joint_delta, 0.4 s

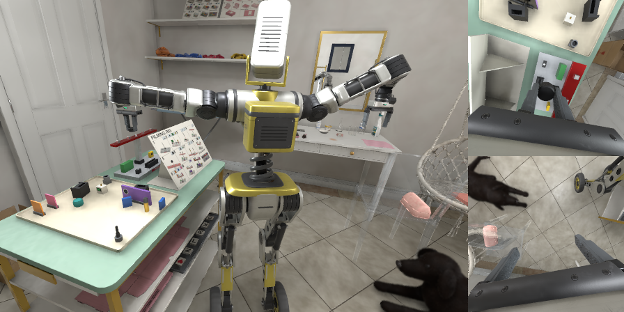R joints 29 129 -54 84 -54 78 143, 192 -649 338, 0 0 -100, 0 100 0, 110. L joints 42 100 -42 84 -83 91 147, 311 599 272, -1 0 -100, 35 94 0, 29. Torso joints 444. Base. Camera -782 228 560, 92 -13 -37, -13 -99 4

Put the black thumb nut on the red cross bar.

R500500499499500500499500 L693183612209149679530471 B500500500
